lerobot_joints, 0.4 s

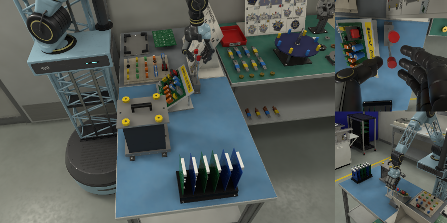R joints -71 31 12 110 -9 35 1, 157 635 225, 0 8 -100, 3 100 8, 34, tips 0 -30 176, 30 27 178, 0 27 178, -30 27 178. Torso joints 630. Base. Camera 1102 378 928, -66 7 -75, 14 99 -4
{"j1.pos": -71.3, "j2.pos": 31.1, "j3.pos": 12.2, "j4.pos": 109.6, "j5.pos": -9.2, "j6.pos": 35.5, "j7.pos": 0.7, "grip.pos": 22, "thumb_x.pos": 0.0, "thumb_y.pos": -29.8, "thumb_z.pos": 175.8, "index_x.pos": 30.3, "index_y.pos": 27.4, "index_z.pos": 177.9, "middle_x.pos": 0.0, "middle_y.pos": 27.5, "middle_z.pos": 178.2, "ring_x.pos": -30.3, "ring_y.pos": 27.3, "ring_z.pos": 177.8, "t1.pos": 629.6, "forward.pos": 0.0, "left.pos": 0.0, "turn_left.pos": 0.0}

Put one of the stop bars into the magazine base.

{"j1.pos": -71.3, "j2.pos": 31.0, "j3.pos": 12.2, "j4.pos": 109.7, "j5.pos": -9.2, "j6.pos": 35.4, "j7.pos": 0.7, "grip.pos": 10, "thumb_x.pos": 0.0, "thumb_y.pos": -20.8, "thumb_z.pos": 175.8, "index_x.pos": 30.3, "index_y.pos": 27.5, "index_z.pos": 177.8, "middle_x.pos": 0.0, "middle_y.pos": 15.5, "middle_z.pos": 175.2, "ring_x.pos": -30.3, "ring_y.pos": 27.6, "ring_z.pos": 177.9, "t1.pos": 629.6, "forward.pos": 0.0, "left.pos": 0.0, "turn_left.pos": 0.0}
